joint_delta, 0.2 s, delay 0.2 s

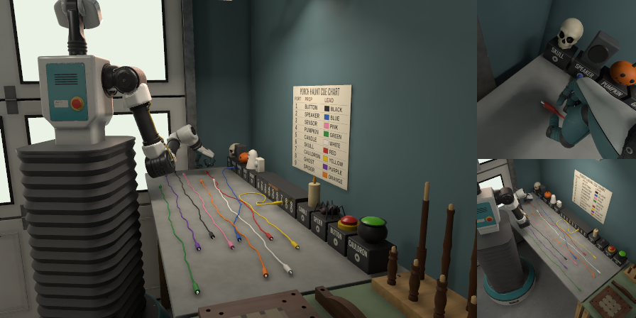R joints 3 15 106 -12 -78 67, 458 -367 30, 20 13 -97, 52 -86 -1, 10, tips 18 29 107, 18 65 108, 7 44 74, -10 41 66, -22 39 60. Torso joints 327. Base. Camera -1294 -699 419, 98 9 -19, 9 -100 -2

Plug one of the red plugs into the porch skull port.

R500495495495516490499t500500500i500500500m500500500r500500500l500500500 B500500500
